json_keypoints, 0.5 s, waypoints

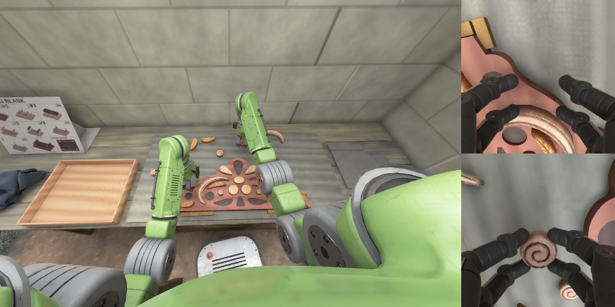R 587 -186 86, 1 -1 -100, -92 39 -2, 17, tips 19 -16 146, 18 18 146, -18 17 146, -18 -16 146. L 426 100 76, 0 0 -100, 91 -42 0, 41, tips 19 28 146, 18 -28 147, -18 -28 146, -18 28 146. Base. Camera 103 -15 730, 55 -12 -83, -21 -98 0
{"right": {"points": [584.9, -185.4, 206.3, 603.9, -193.4, 86.6, 569.4, -178.8, 86.0], "thumb": [18.7, -15.9, 146.1], "index": [18.4, 17.5, 146.0], "middle": [-18.4, 17.4, 146.2], "ring": [-18.4, -16.4, 145.7]}, "left": {"points": [425.8, 100.1, 195.8, 453.1, 86.7, 75.8, 398.0, 112.5, 75.9], "thumb": [18.6, 28.4, 146.4], "index": [18.4, -28.4, 146.8], "middle": [-18.4, -28.1, 146.3], "ring": [-18.4, 28.2, 146.4]}, "base": [0.0, 0.0, 0.000]}

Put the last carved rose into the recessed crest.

{"right": {"points": [473.6, -81.8, 205.4, 485.2, -84.5, 85.4, 462.4, -79.4, 85.4], "thumb": [17.8, -5.5, 142.1], "index": [18.4, 3.6, 140.8], "middle": [-18.4, 1.4, 140.2], "ring": [-18.4, -1.9, 139.9]}, "left": {"points": [484.1, 185.7, 191.1, 514.6, 188.0, 71.1, 453.9, 184.3, 71.0], "thumb": [18.6, 28.5, 146.3], "index": [18.4, -28.5, 146.8], "middle": [-18.4, -28.2, 146.3], "ring": [-18.4, 28.3, 146.3]}}
